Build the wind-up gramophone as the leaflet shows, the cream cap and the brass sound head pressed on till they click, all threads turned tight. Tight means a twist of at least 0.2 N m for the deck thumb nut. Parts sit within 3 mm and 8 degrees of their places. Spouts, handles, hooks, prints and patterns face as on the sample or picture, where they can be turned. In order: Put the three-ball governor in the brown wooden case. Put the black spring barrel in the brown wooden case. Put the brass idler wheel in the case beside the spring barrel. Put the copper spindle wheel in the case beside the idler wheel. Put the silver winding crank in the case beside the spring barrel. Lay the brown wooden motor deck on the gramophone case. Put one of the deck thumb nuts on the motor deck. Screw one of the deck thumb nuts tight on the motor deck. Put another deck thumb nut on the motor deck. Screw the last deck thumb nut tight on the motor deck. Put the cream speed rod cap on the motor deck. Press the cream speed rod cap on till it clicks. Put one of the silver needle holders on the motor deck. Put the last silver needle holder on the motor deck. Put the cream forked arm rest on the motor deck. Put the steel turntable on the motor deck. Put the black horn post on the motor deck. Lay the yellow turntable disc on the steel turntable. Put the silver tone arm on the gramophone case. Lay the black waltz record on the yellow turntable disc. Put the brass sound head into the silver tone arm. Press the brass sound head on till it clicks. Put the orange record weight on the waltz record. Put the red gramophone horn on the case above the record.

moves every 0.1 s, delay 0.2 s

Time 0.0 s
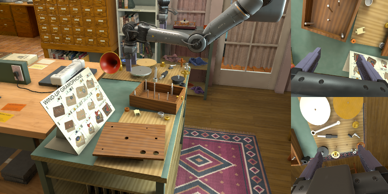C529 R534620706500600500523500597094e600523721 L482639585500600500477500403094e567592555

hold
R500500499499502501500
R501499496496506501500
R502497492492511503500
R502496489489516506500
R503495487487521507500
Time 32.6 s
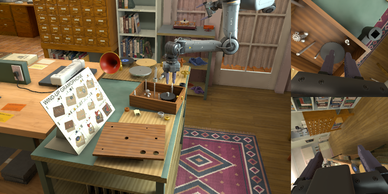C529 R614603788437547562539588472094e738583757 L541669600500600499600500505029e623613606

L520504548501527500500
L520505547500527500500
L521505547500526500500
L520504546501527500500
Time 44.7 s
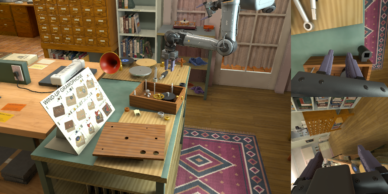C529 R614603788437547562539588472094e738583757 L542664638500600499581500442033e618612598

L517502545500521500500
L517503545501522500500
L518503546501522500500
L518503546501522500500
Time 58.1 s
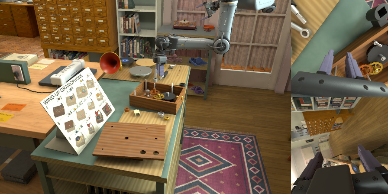C529 R614603788437547562539588472094e738583757 L526669631500600499525499403033e614614612

L510506534500533500500
L510506534500534500500
L510506535501534500500
L510506535501533500500
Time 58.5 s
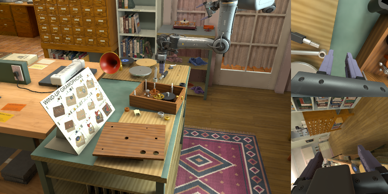C529 R614603788437547562539588472094e738583757 L530672646500600499475500403033e615614613

L510506535500533500500
L510506534500533500500
L510505534500533499500
L510505535500533499500
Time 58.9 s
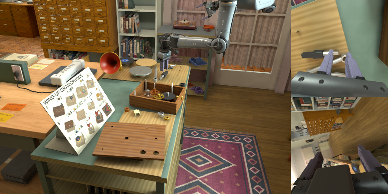C529 R614603788437547562539588472094e738583757 L535674662500600500430500428033e612614615

L509506535501533500500
L510506534501533500500
L510506534501533500500
L510506535500533500500
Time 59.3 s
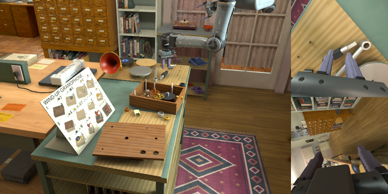C529 R614603788437547562539588472094e738583757 L539677677500600499404500472033e607614619

L510505535500533500500
L510505534501533500500
L510506534501533499500
L510506535500533500500
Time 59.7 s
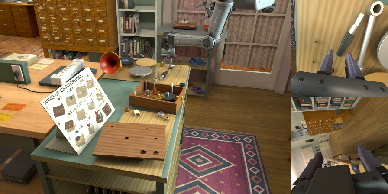C529 R614603788437547562539588472094e738583757 L543680692500600499403500522033e600612625

L510505535500533500500
L510505533500532500500
L509505531501530499500
L507504524501523499500
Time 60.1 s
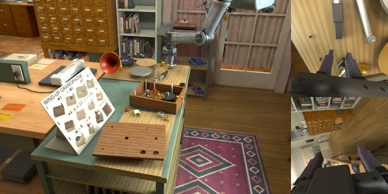C529 R614603788437547562539588472094e738583757 L548682707500600499426500567033e591609634

L504502516501515500500
L502501507500507500500
hold
hold
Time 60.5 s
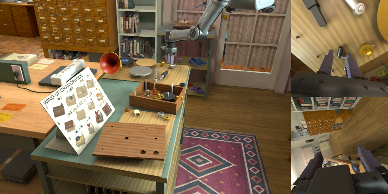C529 R614603788437547562539588472094e738583757 L550684718500600500454500589033e584604642

hold
L500505500
L500510501
L500517501501499500500
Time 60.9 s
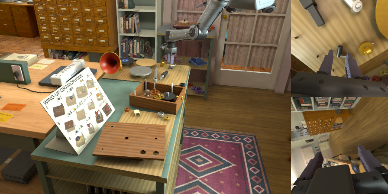C529 R614603788437547562539588472094e738583757 L551684718500600500456500590033e584604642

L499521500
L499520499
L499515501500500501500
L500510501
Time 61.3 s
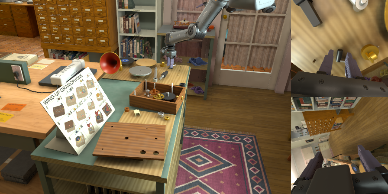C529 R614603788437547562539588472094e738583757 L550692718501600500455500589033e582603644

L500506500
L500503500
hold
hold
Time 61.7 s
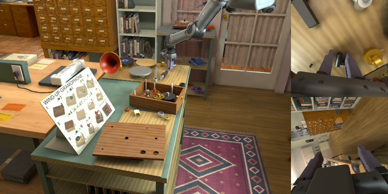C529 R614603788437547562539588472094e738583757 L550696719500600500455500589033e581601646

L500500500500500500467
hold
hold
hold
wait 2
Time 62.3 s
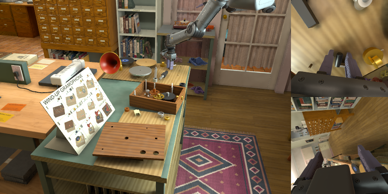C529 R614603788437547562539588472094e738583757 L550696719500600500455500589026e581601646

hold
hold
L500496500
L501490500
L500479500
